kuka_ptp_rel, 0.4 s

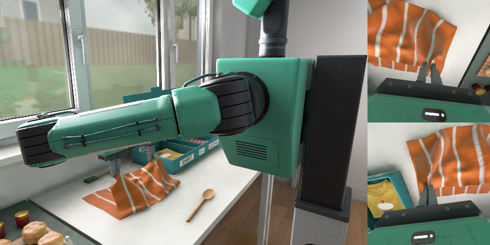R joints 82 22 -97 96 80 -80 74, 567 -37 118, 1 0 -100, 0 100 0, 2. L joints 76 39 -90 102 77 -83 64, 573 162 119, 2 -1 -100, 1 100 -1, 12. Torso joints 690. Base. Camera -154 740 543, 55 -80 -24, -82 -57 0

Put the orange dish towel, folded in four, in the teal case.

R: PTP_REL {A1 -2.36, A2 -2.62, A3 -0.62, A4 -9.11, A5 0.02, A6 2.25, A7 -5.95}
R: GRIP(0.0)
L: PTP_REL {A1 -1.28, A2 -3.77, A3 -1.45, A4 -9.80, A5 0.47, A6 2.97, A7 -5.57}
L: GRIP(6.9)
